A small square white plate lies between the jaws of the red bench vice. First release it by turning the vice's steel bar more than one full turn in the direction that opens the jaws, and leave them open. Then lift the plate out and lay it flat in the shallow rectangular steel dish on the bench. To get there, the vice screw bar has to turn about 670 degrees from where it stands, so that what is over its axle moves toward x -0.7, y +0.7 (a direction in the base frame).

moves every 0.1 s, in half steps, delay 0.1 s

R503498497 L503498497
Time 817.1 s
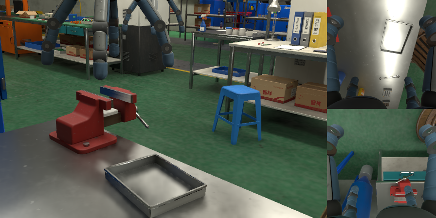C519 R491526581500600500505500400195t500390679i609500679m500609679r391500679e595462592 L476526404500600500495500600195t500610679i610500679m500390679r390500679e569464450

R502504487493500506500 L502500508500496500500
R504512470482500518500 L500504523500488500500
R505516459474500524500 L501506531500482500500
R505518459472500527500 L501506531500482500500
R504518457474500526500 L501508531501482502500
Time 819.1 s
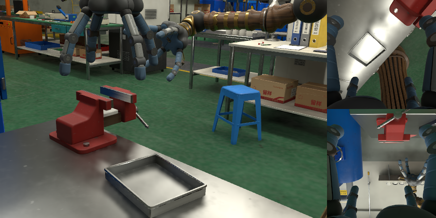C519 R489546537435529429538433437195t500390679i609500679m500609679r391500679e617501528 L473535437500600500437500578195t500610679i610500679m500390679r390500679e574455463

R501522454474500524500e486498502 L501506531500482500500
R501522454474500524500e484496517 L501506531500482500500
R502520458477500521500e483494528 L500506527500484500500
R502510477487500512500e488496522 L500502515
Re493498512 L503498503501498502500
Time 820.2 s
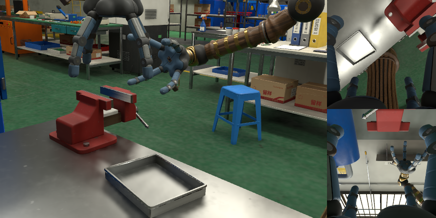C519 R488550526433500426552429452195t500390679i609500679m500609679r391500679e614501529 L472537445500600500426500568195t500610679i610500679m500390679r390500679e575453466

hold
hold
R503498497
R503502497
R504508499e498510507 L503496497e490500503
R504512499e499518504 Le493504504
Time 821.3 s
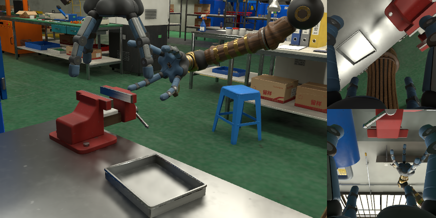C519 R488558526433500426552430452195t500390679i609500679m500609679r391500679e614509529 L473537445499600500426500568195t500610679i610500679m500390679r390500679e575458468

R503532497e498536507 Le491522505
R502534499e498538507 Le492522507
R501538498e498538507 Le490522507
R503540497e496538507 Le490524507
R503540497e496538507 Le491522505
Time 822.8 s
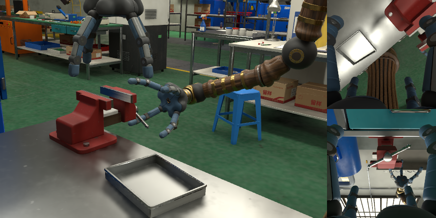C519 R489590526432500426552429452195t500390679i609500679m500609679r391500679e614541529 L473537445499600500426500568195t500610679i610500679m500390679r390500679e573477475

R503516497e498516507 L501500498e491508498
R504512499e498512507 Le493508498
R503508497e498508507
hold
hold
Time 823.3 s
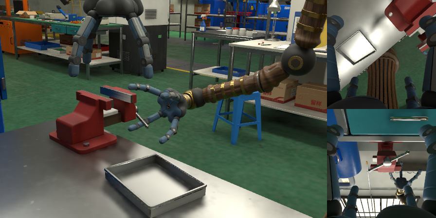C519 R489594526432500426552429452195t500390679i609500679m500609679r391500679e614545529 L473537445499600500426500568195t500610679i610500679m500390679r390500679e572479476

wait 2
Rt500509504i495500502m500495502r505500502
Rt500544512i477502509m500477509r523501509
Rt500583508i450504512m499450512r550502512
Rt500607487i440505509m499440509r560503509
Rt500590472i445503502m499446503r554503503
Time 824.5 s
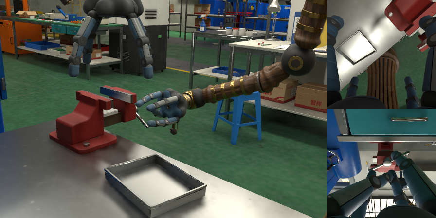C519 R489594526433500426552429452000t500525663i538505690m499538690r462504690e614544529 L473537445500600500426500568195t500610679i610500679m500390679r390500679e572479476

Rt500479514i498495449m501497449r503497449
Ri506497455m501505454r494498455
Rt500490506i505498475m500501469
Rt500495502i505500495m500505491r495500495
Rt500497501i503500497m500503498r497500497
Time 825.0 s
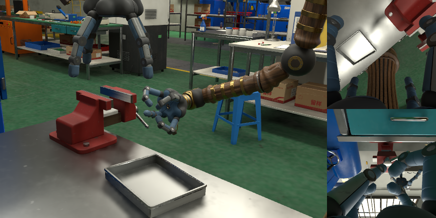C519 R488594526433500426552429452009t500502678i531500635m500531633r467500634e614544529 L473537445500600500426500568195t500610679i610500679m500390679r390500679e572479476

Rr499500498
Li503500499r497500499
Li513500495r487500495
Li523500489r477500489
Li529500483r471500483
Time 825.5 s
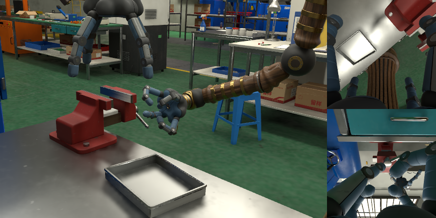C519 R488594526433500426552429452014t500500678i534500632m500534632r466500632e614544529 L473537445500600500426500568195t500610679i618500676m500390679r382500676e572479476

Li523500484r477500484
Li512500490r488500490
Li505500495r495500495
Li505500496r495500496
Li505500495m500501500r495500495
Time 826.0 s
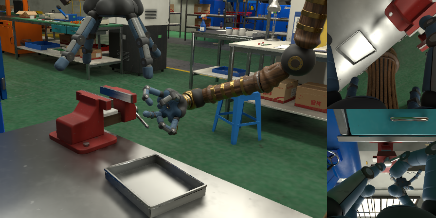C519 R488594526433500426552429452014t500500678i534500632m500534632r466500632e614544529 L473537445500600500426500568195t500610679i641500662m500390679r359500662e572479476

R480498487 Lt500494500m500506500
R442498471 Lt500488500m500512500
R419494463 Lt500488500m500512500
R415484466499502498500 Lt500491500m500511500
R431460476 Lt500494500m500511500
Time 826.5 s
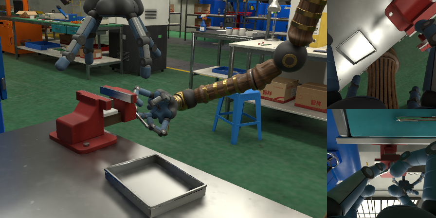C519 R475593520433500426553429453014t500500678i534500632m500534632r466500632e605541539 L473537445499600500426500568174t500597679i640500662m500403679r360500662e572479476

R455432488500502500500e491496513 Lt500495500m500511500
R485420492 Lt500495500m500511500
R509422489 Lt500493500m500511500
R530432473 L504498499t500492500m500511500
R546438458 Lt500492500m500511500
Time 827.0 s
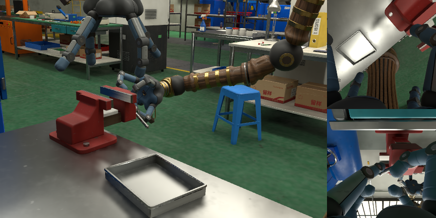C519 R468576517432501426551429452020t500494681i534500632m500534632r466500632e611544531 L473537445500600500426500568147t500587679i640500662m500420679r360500662e572479476

R558452448 Lt500492500m500512500
R562478442t500507496 Lt500492500m500512500
R566502439t500509496 Lt500492500m500512500
R564534442t500509496e519496413 Lt500492500m500512500
R558562448t500510495 Lt500492500m500512500
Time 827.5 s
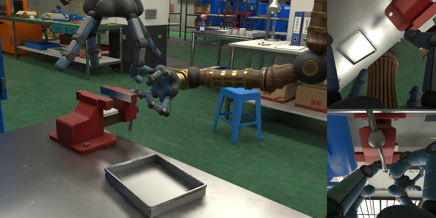C519 R483570503431500427551429451019t500495681i534500632m500534632r466500632e618545498 L473537445500600500426500568117t500574679i640500662m500438679r360500662e572479476

R541584463 Lt500489500m500512500
R518594482t500504497 Lt500488500m500506500
R493590506t500502499 Lt500488500m500505500
R475580522t500499501 Lt500487500m500502500
R464562535t500497502 Lt500496499i505500495m500507499r495500495
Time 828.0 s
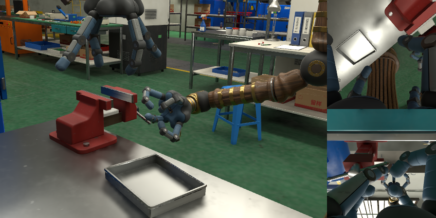C519 R488592498432499426553429453003t500512672i534500632m500534632r466500632e617546509 L473537445499600500426500568087t500557679i640500662m500450679r360500662e572479476

R456542544t500493504 Lt500489496i502500498m500518494r498500498
R450526550t500490506 Lt500498500i506500495m500501500r494500495
R440500559t500489507 L503498497t500498501i505500496m500494501r495500496
R433472563t500486509
R438440558t500485509e463478561 Li503500497m500495501r497500497
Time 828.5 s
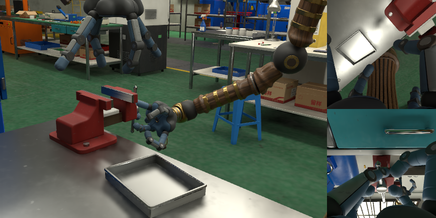C519 R475600511433499426553429453002t500512671i534500632m500534632r466500632e603541538 L473537445499600500426500568075t500549679i644500660m500454678r356500660e572479476

R454416542t500485509e494488535
R481400520t500487506e525504501
R506396498e544516471
R531408477t500497501
R547424461t500502499
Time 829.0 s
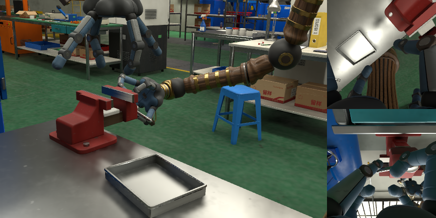C519 R468577518432501426551429452026t500488684i534500632m500534632r466500632e611544533 L473537445500600500426500568078t500549679i646500658m500452679r354500658e572479476

R554450451t500507497
R557476446t500511495
R559496445t500513495e516502396
R562524442t500513495e520496417 L502498499
R565552444t500512494
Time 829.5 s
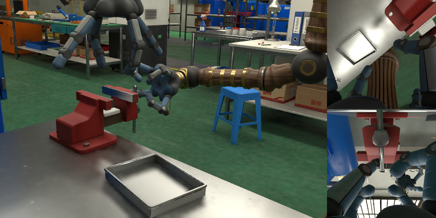C519 R483569505431500427551429451024t500490684i534500632m500534632r466500632e618546500 L473537445500600500426500568078t500549679i646500658m500452679r354500658e572479476

R550576456t500511495
R528592473t500507496
R501596498
R478592519t500500499 L499500502
R464570533 L494506523
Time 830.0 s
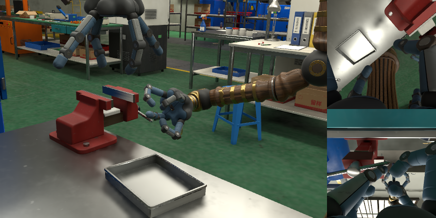C519 R490591499432499427553429453004t500510673i534500632m500534632r466500632e617546507 L473537445499600500426500568078t500549679i646500658m500452679r354500658e572479476

R458548541t500493504 L488512543
R452530549t500490506 L485514554
R440504559t500488508 L482516561502500499500
R434478561t500486509 L481518570
R441454555t500484510e458476564 L479520573
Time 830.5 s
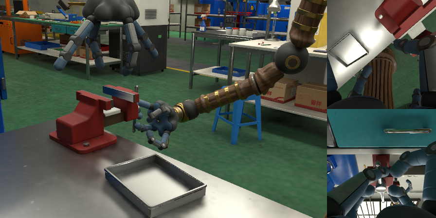C519 R477600512433499426553429453004t500511672i534500632m500534632r466500632e604541537 L469541460500600500426500567078t500549679i646500658m500452679r354500658e571477476

R465450544t500485508 L479520573
R511472547t500490505 L481518572
R550496552 L482516574
R568502563t500502499 L482518574e468476489
R563498561t500507496 L485516565
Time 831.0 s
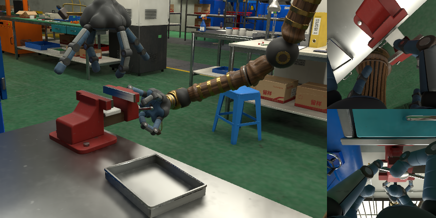C519 R477594527432500427552429452023t500491683i534500632m500534632r466500632e608541541 L462547481501600499426501567078t500549679i646500658m500452679r354500657e565473474

R537498533t500508496 L492506536
L497500505
R503496497 L501498496
hold
hold
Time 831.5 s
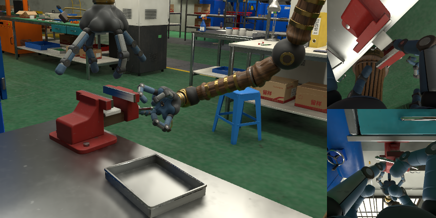C519 R483594534432500426552429452015t500500679i534500632m500534632r466500632e610541541 L460549488500600500426500567078t500549679i646500658m500452679r354500657e564472473

hold
L504540499
R501498498 L504584499
L502598499
L502586499500500500500
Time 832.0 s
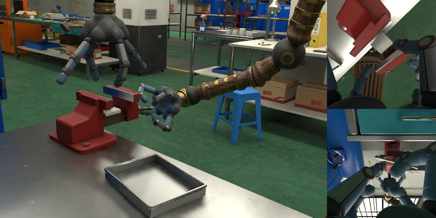C519 R483594534432500426552429452015t500500679i534500632m500534632r466500632e610541541 L460561488500600500426500568078t500549679i646500657m500452679r354500657e562477469

L504570499
L504550499
L506530498
L503516497
hold
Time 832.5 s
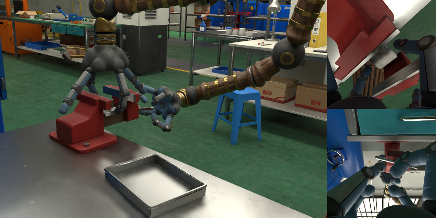C519 R483594534432500426552429452015t500500679i534500632m500534632r466500632e610541541 L460576488501600500426501567078t500549679i646500657m500452679r354500657e559482463

hold
hold
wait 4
Lt500494500m500505500
Lt500489500m500511500
Lt500488500m500512500
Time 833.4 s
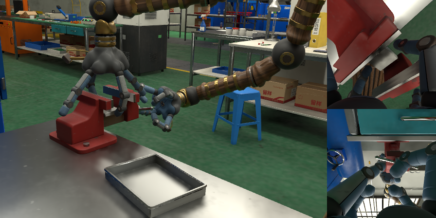C519 R483594534432500426552429452015t500500679i534500632m500534632r466500632e610541541 L460577488500600500426500568072t500546679i646500657m500454679r354500657e559482463

Lt500489500m500512500
Lt500496498i498500501m500507497r502500502
Lt500490495i493500506m500516492r507500506
Lt500483491i492500506m500527486r508500506
Lt500481491i492500506m500526487r508500506
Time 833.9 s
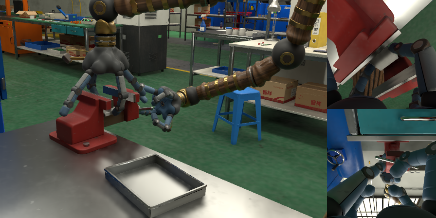C519 R483594534432500426552429452015t500500679i534500632m500534632r466500632e610541541 L460577488500600500426500568055t500537679i642500661m500463678r358500661e559482463

L506492498t500480491i492500506m500527488r508500506
L506486498i492500505m500527487r508500505
L506478500i492500505r508500505
L506468500i492500505r508500505e503484510
L504448501i492500505r508500505e505474517
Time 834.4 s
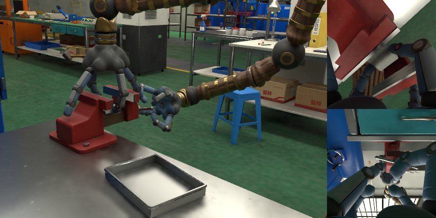C519 R483594534432500426552429452015t500500679i534500632m500534632r466500632e610541541 L461574489500600500426500568054t500536678i631500668m500463678r371500669e561481466

L502422499i493500504r508500505
L505406490i492500504r509500504
L511404480i493500504r507500503
L521424458
L534458430i495500503r502500501e533506520
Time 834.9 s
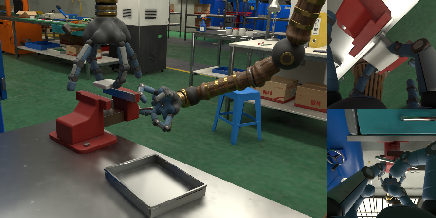C519 R483594534432500426552429453015t500500679i534500632m500534632r466500632e610541541 L462552486500600501426499568054t500536678i620500675m500463678r383500676e568475475

L543488411e535522513
L546506406e530532504
L543516404e526538495
L544520406e522538491
L544524406e520538490
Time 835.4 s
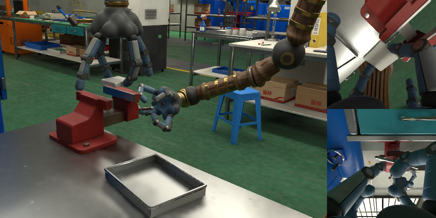C519 R483594534432500426552429452015t500500679i534500632m500534632r466500632e610541541 L473551462500600501426499568054t500536678i616500677m500463678r384500677e578484477

L544528408e517538487
L543530411
L541530411500498500500
L543534411
L541536413
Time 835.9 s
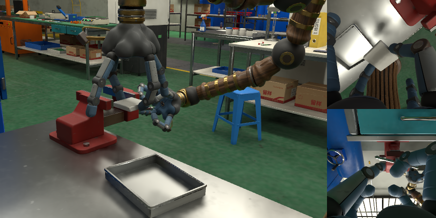C519 R483594534432500426552429452015t500500679i534500632m500534632r466500632e610541541 L485560437499600501426499567054t500536678i616500677m500463678r384500677e584496472

L540540416
L540546416498500499500
L538554422
L532564432
L523554450e502524479
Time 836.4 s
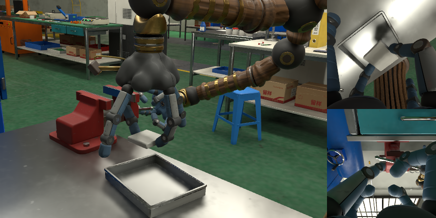C519 R483594534432500426552429452015t500500679i534500632m500534632r466500632e610541542 L495573415500600500426500567054t500536678i616500677m500463678r384500677e587507464

L512524476
hold
hold
L502498499
hold
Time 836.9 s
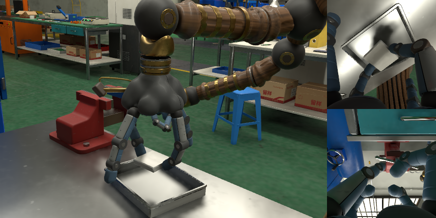C519 R483594534432500426552429452015t500500679i534500632m500534632r466500632e610541542 L497579410500600500426500567054t500536678i616500677m500463678r384500677e587508463

L501500498
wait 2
L502498499
hold
L502502499
L502526499
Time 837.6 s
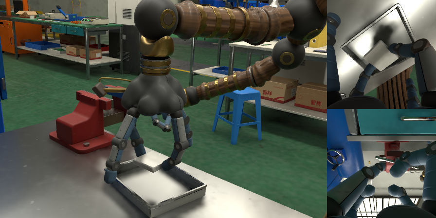C519 R483594534432500426552429452015t500500679i534500632m500534632r466500632e610541542 L497579411500600500426500567054t500536678i616500677m500463678r384500677e587508463

L500548500502502499500
L501550502
L502538499
L504524499501500502500
L502512499
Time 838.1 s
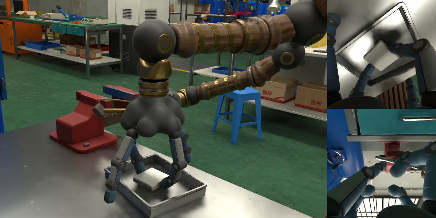C519 R483594534432500426552429452015t500500679i534500632m500534632r466500632e610541542 L497591411500600501426500568054t500536678i616500677m500463678r384500677e588512460

L502504499
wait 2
Lt500490496m500514495
Lt500499500m500501500
Lt500501500m500499500
Lt500501500m500499500
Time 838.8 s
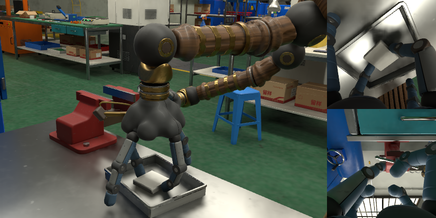C519 R483594534432500426552429452015t500500679i534500632m500534632r466500632e610541542 L497591411500600501426500568057t500538679i616500677m500462678r384500677e588512460

Lt500502499m500498499
Lt500502500m500498500
Lt500506500i513500494m500493500r488500494
Lt500507501i519500489m500493501r483500491
Lt500508500i518500489m500493501r483500490
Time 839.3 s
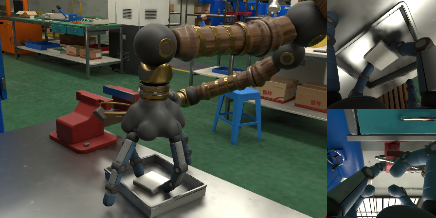C519 R483594534432500426552429452015t500500679i534500632m500534632r466500632e610541542 L497591411500600501426500568068t500544679i626500672m500457678r374500672e588512460

Li514500490m500494501r484500489
L501492498t500504500i513500490m500493501r487500490
L501480498t500500501r490500492
L501456498t500504500i506500495m500494500r494500495
L502428499m500497500
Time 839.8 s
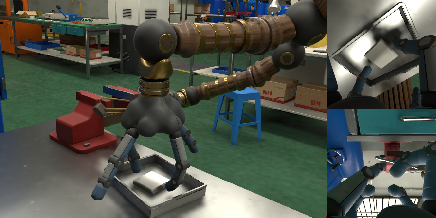C519 R483594534432500426552429452015t500500679i534500632m500534632r466500632e610541542 L497586411500600501426500568082t500550679i644500659m500448679r356500659e588511461

L510410499t500506500m500496500
L522404496t500508500m500493500
L538416493
L552432491e517482524
L545456491e512478526
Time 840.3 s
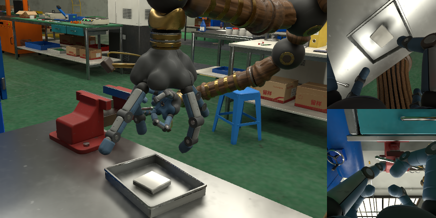C519 R483594534432500426552429453015t500500679i534500632m500534632r466500632e610541542 L504563410499600501426499568099t500560679i645500658m500441679r355500658e590505468

L524482495e500484515
hold
hold
hold
hold
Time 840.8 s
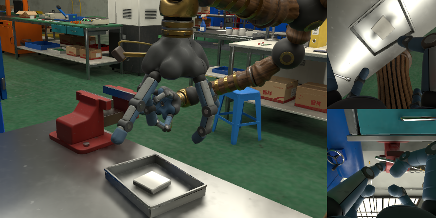C519 R483594534432500426552429452015t500500679i534500632m500534632r466500632e610541542 L507561409500600501426500568100t500560679i645500658m500440679r355500658e591503470

hold
hold
hold
hold
hold
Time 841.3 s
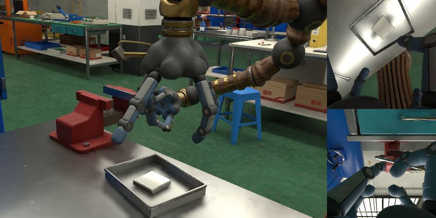C519 R483594534432500426552429452015t500500679i534500632m500534632r466500632e610541542 L507561410500600501426500568100t500560679i645500658m500440679r355500658e591503470

hold
hold
hold
hold
hold
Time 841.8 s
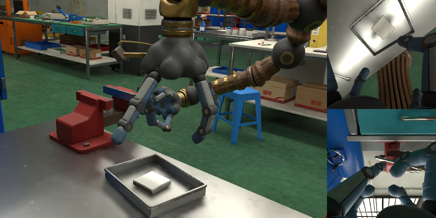C519 R483594534432500426552429452015t500500679i534500632m500534632r466500632e610541542 L507561409500600501426500568100t500560679i645500658m500440679r355500658e591503470

done
